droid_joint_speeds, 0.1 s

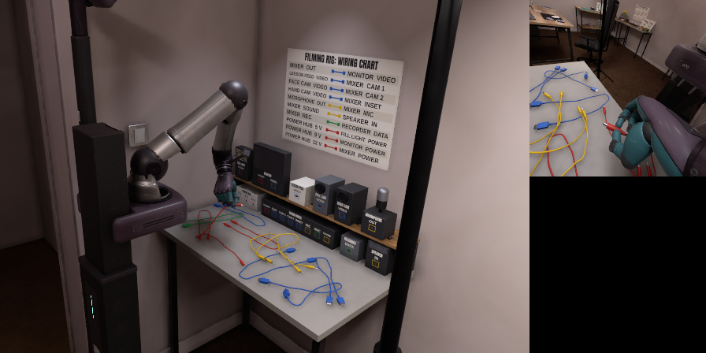R joints 15 54 44 107 124 -85 33, 415 -9 168, 22 -31 -93, -81 -58 0, 0, tips 18 36 107, 19 55 109, 7 45 63, -10 42 56, -21 38 54. Torso joints 789. Base. Camera -594 -1186 858, 66 67 -34, 72 -69 5

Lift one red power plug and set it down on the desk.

[-0.01, 0.57, -0.43, -0.04, -0.43, 0.45, 0.37, 1.00, 0.000, 0.000, 0.000, 0.000, 0.000, 0.000, 0.000, 0.000, 0.000, 0.000, 0.000, 0.000, 0.000, 0.000, 0.000, 0.000, 0.000, 0.000, 0.00]
